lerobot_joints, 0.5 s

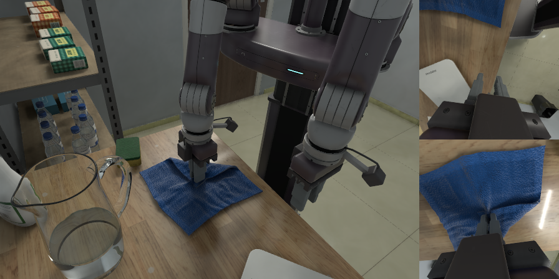R joints -26 46 36 75 0 23 38, 434 -5 26, 0 0 -100, -21 -98 0, 8. L joints 10 35 20 113 0 13 -114, 386 249 98, -1 0 -100, -97 23 1, 28. Torso joints 874. Camera 795 336 532, -60 -51 -62, -66 75 3
{"right_j1.pos": -26.2, "right_j2.pos": 46.0, "right_j3.pos": 36.1, "right_j4.pos": 74.8, "right_j5.pos": 0.1, "right_j6.pos": 23.1, "right_j7.pos": 38.5, "right_grip.pos": 9, "left_j1.pos": 10.3, "left_j2.pos": 34.7, "left_j3.pos": 20.4, "left_j4.pos": 112.8, "left_j5.pos": -0.4, "left_j6.pos": 12.6, "left_j7.pos": -113.5, "left_grip.pos": 30, "t1.pos": 874.2}

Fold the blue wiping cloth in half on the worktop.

{"right_j1.pos": -25.8, "right_j2.pos": 40.5, "right_j3.pos": 36.7, "right_j4.pos": 79.0, "right_j5.pos": 0.0, "right_j6.pos": 23.7, "right_j7.pos": 45.7, "right_grip.pos": 6, "left_j1.pos": 10.3, "left_j2.pos": 34.7, "left_j3.pos": 20.4, "left_j4.pos": 112.8, "left_j5.pos": -0.4, "left_j6.pos": 12.6, "left_j7.pos": -113.5, "left_grip.pos": 30, "t1.pos": 874.2}
